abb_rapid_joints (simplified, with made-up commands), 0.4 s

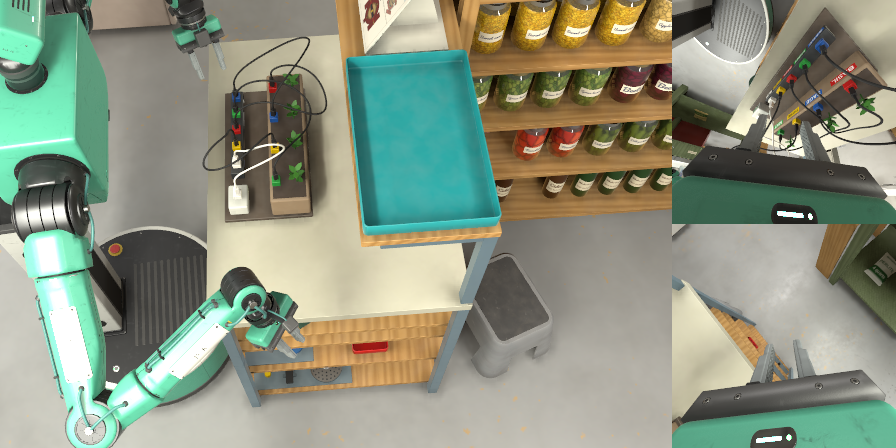R joints 2 59 0 126 39 -98 -119, 483 -477 203, 38 -27 -88, -58 -82 1, 28. L joints 18 77 -22 143 85 -72 -12, 368 254 249, 16 -41 -90, 93 37 0, 50. Torso joints 718. Base. Camera 512 -987 1649, 6 47 -88, 99 -15 -1
T_ROB_R: MoveAbsJ [1.9,58.6,0.4,126.2,39.1,-97.8,-119.1], v10, fine, tool0;
T_ROB_R: g_MoveTo 27.7;
T_ROB_L: MoveAbsJ [18.1,77.0,-22.4,143.3,85.0,-71.8,-11.8], v10, fine, tool0;
T_ROB_L: g_MoveTo 49.7;
Set_torso [717.9];
Set_base [0.0,0.0,0.0];

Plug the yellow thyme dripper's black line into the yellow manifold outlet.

T_ROB_R: MoveAbsJ [1.8,58.7,0.5,126.3,39.2,-97.8,-119.1], v10, fine, tool0;
T_ROB_L: MoveAbsJ [36.5,68.3,-21.9,139.8,94.8,-87.5,-7.1], v300, fine, tool0;
